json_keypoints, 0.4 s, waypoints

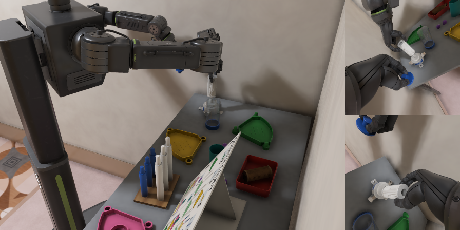R 600 -83 161, -10 -31 -95, 75 60 -28, 34, tips 12 18 104, 20 65 105, 5 63 105, -9 36 47, -18 35 42. L 537 67 182, 0 0 -100, -64 77 0, 8, tips 13 -29 104, 20 -50 105, 6 -49 105, -9 -36 47, -18 -35 43. Base. Camera -228 -1019 810, 46 69 -55, 82 -57 -3
{"right": {"points": [612.2, -46.2, 274.8, 580.1, -99.3, 168.7, 620.2, -66.9, 153.9], "thumb": [12.2, 17.6, 104.0], "index": [19.7, 64.8, 105.2], "middle": [4.6, 62.8, 104.8], "ring": [-8.9, 36.0, 47.0], "little": [-18.4, 35.0, 42.4]}, "left": {"points": [536.4, 67.4, 301.6, 527.8, 78.1, 181.6, 545.7, 56.5, 181.7], "thumb": [12.8, -28.9, 104.2], "index": [20.1, -49.8, 104.9], "middle": [5.6, -49.3, 105.3], "ring": [-8.7, -36.0, 47.3], "little": [-18.3, -35.3, 42.7]}, "base": [0.0, 0.0, 0.000]}

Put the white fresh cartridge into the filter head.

{"right": {"points": [610.3, -49.0, 272.5, 585.0, -96.4, 163.5, 614.0, -72.9, 153.4], "thumb": [13.2, 36.6, 99.1], "index": [18.6, 53.5, 103.2], "middle": [4.6, 52.2, 101.2], "ring": [-9.1, 36.2, 46.9], "little": [-18.1, 35.0, 42.4]}, "left": {"points": [536.4, 67.2, 301.7, 530.3, 74.9, 181.7, 543.0, 59.5, 181.7], "thumb": [16.8, -45.9, 98.2], "index": [17.0, -37.0, 99.2], "middle": [5.5, -44.9, 103.5], "ring": [-9.0, -35.4, 47.2], "little": [-18.0, -35.3, 42.6]}}
